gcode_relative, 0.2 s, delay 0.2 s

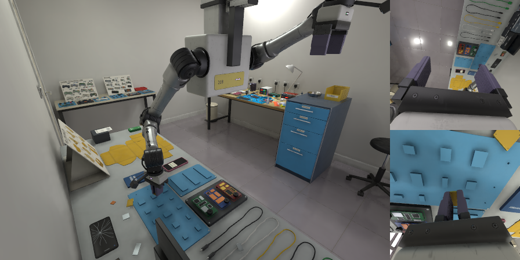R 119 -461 868, 0 -1 -100, -95 -32 1, 12. L 508 -52 1435, 0 0 -100, 0 -100 0, 94. Base. Camera 752 -704 1449, -74 54 -40, 59 80 -2

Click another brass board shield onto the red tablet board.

T1 G91 G1 X25.4 Y45.6 Z-0.4 A0.1 B0.1 C9.6 S6.2
